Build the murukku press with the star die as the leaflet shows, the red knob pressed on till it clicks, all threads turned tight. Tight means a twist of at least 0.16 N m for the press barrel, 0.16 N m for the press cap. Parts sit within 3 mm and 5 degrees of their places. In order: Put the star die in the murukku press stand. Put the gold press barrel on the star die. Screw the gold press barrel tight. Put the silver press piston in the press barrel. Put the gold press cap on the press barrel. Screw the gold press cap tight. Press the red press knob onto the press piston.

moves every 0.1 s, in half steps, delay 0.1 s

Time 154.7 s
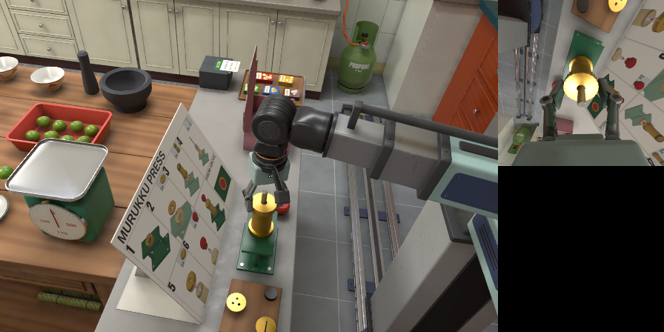C544 R516664383500600500401500484057e540608376

R500500500500670500500
R500500500500672500500
R500500500500672500500
R500500500498672499500
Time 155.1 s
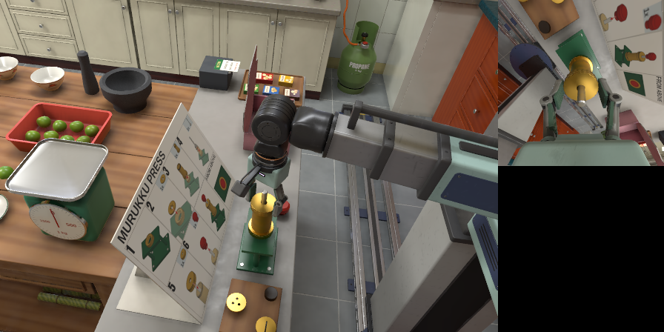C544 R516664383500600500425500566057e540608376

R500500500498672499500
R500500500500640500500
R500500500500592500500
hold
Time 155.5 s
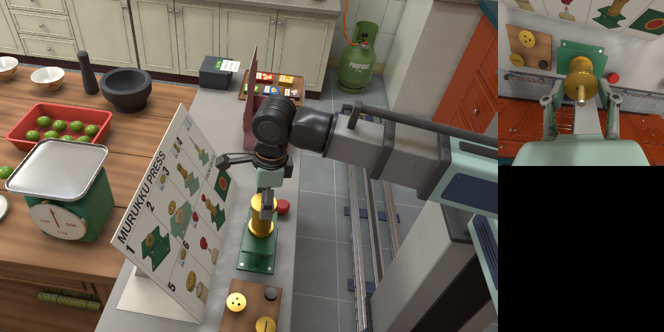C544 R516664383500600500499500600057e540608376

hold
hold
hold
R500500500500502500511
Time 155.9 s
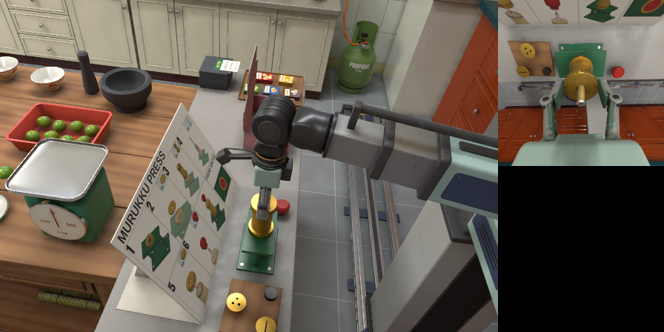C544 R516664383500600500512500599057e540608376

hold
hold
hold
hold
R500500500500468500500
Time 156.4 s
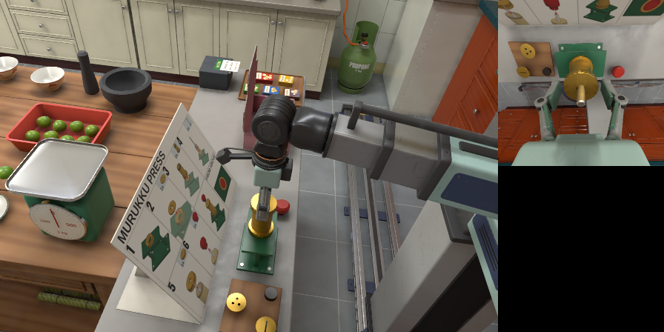C544 R516664383500600500512500599068e540608376

R500500500500420500500
R500500500500374500500
R500500500500348500500
R500500500500336500500
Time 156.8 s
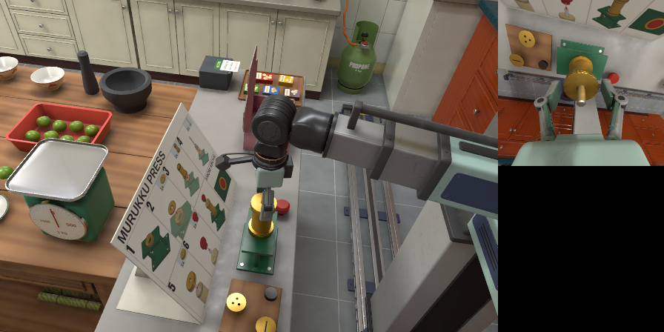C544 R516664383500600500483500598068e540608376

R500500500500330500500
R500500500500328500500
R500500500500328500500
R500500500500330500500
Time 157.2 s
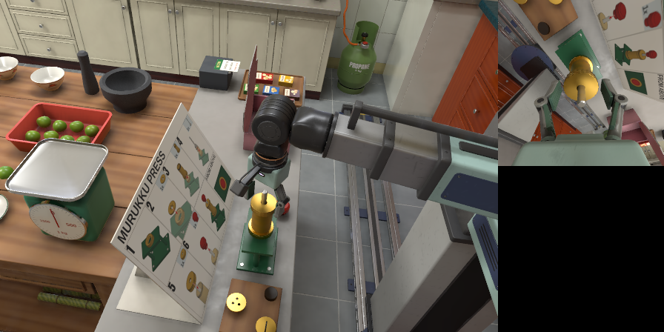C544 R516664383500600500414500551068e540608376

R500500500500330500500
R500500500500328500500
R500500500500328500500
R500500500500328500500
